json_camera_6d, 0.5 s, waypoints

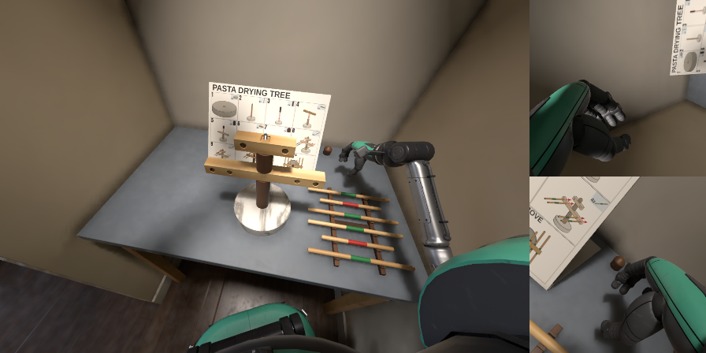R 287 -37 617, -13 54 83, -6 -84 54, 48, tips 15 15 124, 24 78 126, 6 78 126, -10 40 66, -21 40 59. L -126 -374 114, -72 17 68, -52 51 -68, 20, tips 15 -30 125, 21 -64 125, 4 -64 125, -12 -65 122, -28 -67 109. Base. Head -15 40. Camera 515, 4 -66 -75
{"right": {"position": [0.287, -0.037, 0.617], "rotation": [-0.990, -0.014, -0.141, -0.065, -0.840, 0.538], "gripper": 0.048, "thumb": [0.015, 0.015, 0.124], "index": [0.024, 0.078, 0.126], "middle": [0.006, 0.078, 0.126], "ring": [-0.010, 0.040, 0.066], "little": [-0.021, 0.040, 0.059]}, "left": {"position": [-0.126, -0.374, 0.114], "rotation": [0.462, 0.841, 0.283, -0.520, 0.515, -0.681], "gripper": 0.020, "thumb": [0.015, -0.030, 0.125], "index": [0.021, -0.064, 0.125], "middle": [0.004, -0.064, 0.125], "ring": [-0.012, -0.065, 0.122], "little": [-0.028, -0.067, 0.109]}, "base": [0.000, 0.000, 0.000], "head": [-0.256, 0.706]}

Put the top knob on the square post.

{"right": {"position": [0.282, -0.146, 0.720], "rotation": [-0.950, 0.209, -0.232, -0.310, -0.721, 0.620], "gripper": 0.048, "thumb": [0.015, 0.016, 0.124], "index": [0.024, 0.078, 0.126], "middle": [0.006, 0.078, 0.126], "ring": [-0.010, 0.040, 0.066], "little": [-0.021, 0.040, 0.059]}, "left": {"position": [-0.126, -0.374, 0.114], "rotation": [0.462, 0.841, 0.282, -0.520, 0.515, -0.682], "gripper": 0.020, "thumb": [0.015, -0.029, 0.125], "index": [0.021, -0.065, 0.126], "middle": [0.004, -0.064, 0.125], "ring": [-0.012, -0.065, 0.122], "little": [-0.027, -0.068, 0.109]}, "base": [0.000, 0.000, 0.000], "head": [-0.256, 0.705]}
